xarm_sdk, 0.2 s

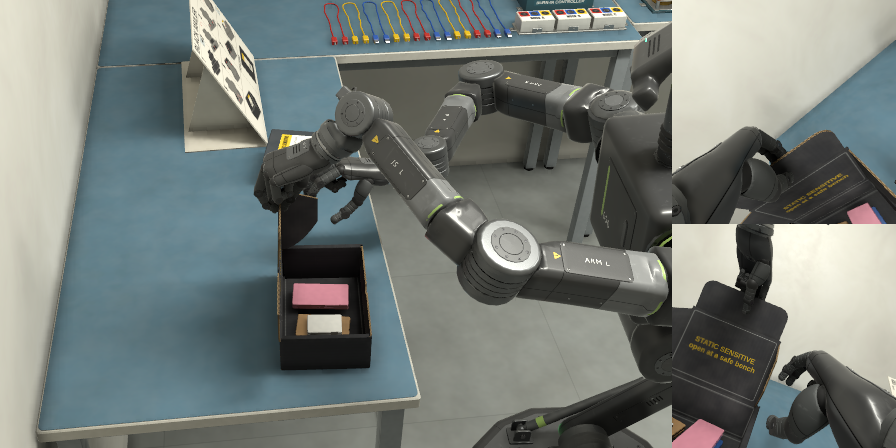R 586 -136 154, 66 31 -68, 73 -5 68, 50, tips 15 14 124, 24 79 125, 7 80 126, -10 40 66, -21 39 59. L 663 -5 269, 15 0 -99, -99 -1 -15, 0, tips 15 -41 123, 24 -55 125, 6 -55 124, -10 -44 55, -22 -42 51. Base. Camera 630 1132 1175, -4 -77 -64, -100 4 1
right.set_servo_cartesian([586.5, -136.0, 153.7, 135.0, -15.0, 100.4])
right.set_gripper_position(446)
right.move_thumb(15.0, 14.2, 124.4)
right.move_index(23.6, 79.4, 125.1)
right.move_middle(6.6, 79.8, 125.5)
right.move_ring(-9.5, 40.2, 65.6)
right.move_little(-21.3, 39.3, 59.4)
left.set_servo_cartesian([662.5, -5.1, 269.5, -171.5, 0.1, -89.5])
left.set_gripper_position(0)
left.move_thumb(14.7, -41.3, 123.2)
left.move_index(24.4, -55.2, 125.2)
left.move_middle(5.7, -55.5, 123.7)
left.move_ring(-9.9, -43.6, 55.4)
left.move_little(-22.1, -42.1, 50.8)
base.move(0.0, 0.0, 0.0)

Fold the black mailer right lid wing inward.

right.set_servo_cartesian([587.5, -136.2, 153.2, 135.0, -15.0, 100.4])
right.set_gripper_position(448)
right.move_thumb(15.1, 13.8, 124.2)
right.move_index(23.6, 79.5, 125.1)
right.move_ring(-9.6, 40.9, 65.3)
right.move_little(-21.1, 39.3, 59.6)
left.set_servo_cartesian([662.9, -5.4, 268.3, -172.0, 0.2, -89.6])
left.set_gripper_position(3)
left.move_thumb(15.0, -41.4, 122.9)
left.move_index(24.7, -56.2, 124.9)
left.move_middle(5.7, -56.6, 123.4)
left.move_ring(-9.9, -43.5, 55.4)
left.move_little(-21.7, -42.2, 50.8)
